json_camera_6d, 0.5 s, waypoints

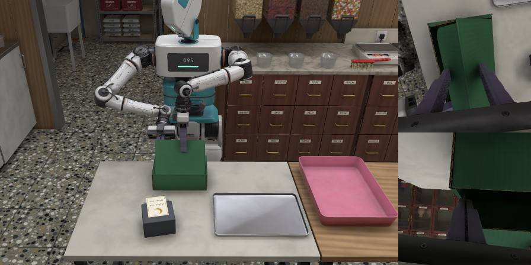R -184 114 1727, -6 80 -59, 99 -1 -11, 2. L -68 58 1687, -1 91 42, 0 42 -91, 56. Base. Camera 1072, 1 -87 -50
{"right": {"position": [-0.184, 0.114, 1.727], "rotation": [0.097, 0.593, 0.799, 0.994, -0.010, -0.113], "gripper": 0.002}, "left": {"position": [-0.068, 0.058, 1.687], "rotation": [1.000, 0.004, 0.006, 0.004, 0.417, -0.909], "gripper": 0.056}, "base": [0.000, 0.000, 0.000]}

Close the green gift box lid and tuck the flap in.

{"right": {"position": [-0.184, 0.114, 1.727], "rotation": [0.100, 0.591, 0.800, 0.993, -0.011, -0.116], "gripper": 0.018}, "left": {"position": [-0.068, 0.065, 1.686], "rotation": [1.000, 0.005, 0.006, 0.003, 0.437, -0.900], "gripper": 0.056}, "base": [0.000, 0.000, 0.000]}
